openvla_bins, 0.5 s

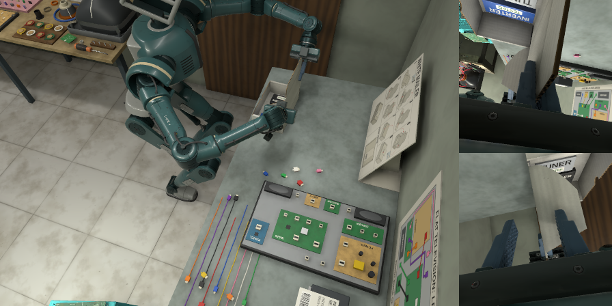R 207 -158 1320, 31 -22 93, -94 -24 26, 47. L 280 -306 1418, -25 96 13, 92 27 -27, 3. Base. Camera 1876, -7 -58 -81

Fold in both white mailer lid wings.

141 106 143 128 128 127 60 128 128 128 128 128 128 9 128 128 128
